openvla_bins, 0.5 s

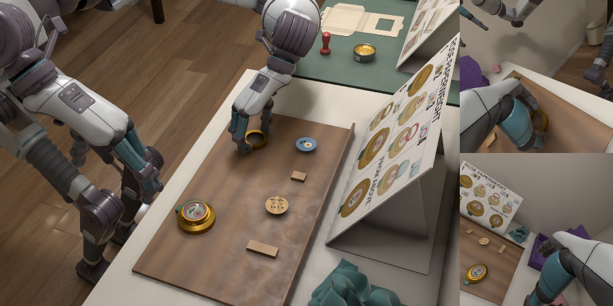R -177 29 793, 7 73 68, 87 28 -39, 119, tips 21 -14 152, 30 130 154, 6 130 155. L 57 -45 1228, 7 73 68, 70 -52 49, 52, tips 21 -22 153, 30 -95 155, 6 -95 154. Camera 834, -7 -73 -68

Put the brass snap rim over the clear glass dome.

128 128 128 128 128 128 255 128 128 128 128 128 128 128 128 128 128 128 128 128 128 128 51 130 112 122 129 140 125 127 135 126
